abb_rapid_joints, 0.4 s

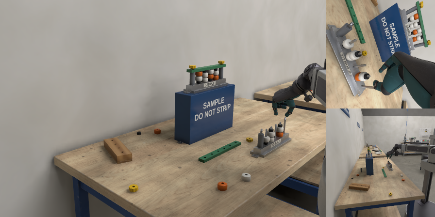R joints 77 91 54 35 -63 -94, 282 -592 138, 0 -42 -91, 100 0 0, 12, tips 15 26 122, 15 69 123, 7 36 87, -9 31 78, -18 32 71. Torso joints 670. Base. Camera 209 807 526, 39 -88 -27, -91 -41 0
MoveAbsJ [76.7,90.7,54.1,34.6,-62.7,-93.5], vmax, fine, tool0;
g_MoveTo 11.6;
Set_thumb [15.1,26.0,121.9];
Set_index [15.2,68.9,122.9];
Set_middle [6.7,36.2,86.8];
Set_ring [-8.6,31.3,78.1];
Set_little [-18.5,32.1,70.7];
Set_torso [669.8];
Set_base [0.0,0.0,0.0];

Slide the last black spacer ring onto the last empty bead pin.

g_MoveTo 69.8;
Set_thumb [15.1,-4.3,123.5];
Set_index [18.3,98.2,120.5];
Set_middle [3.3,84.0,122.3];
Set_ring [-13.1,70.4,118.2];
Set_little [-24.0,57.7,99.7];
Set_base [0.0,-0.2,0.0];
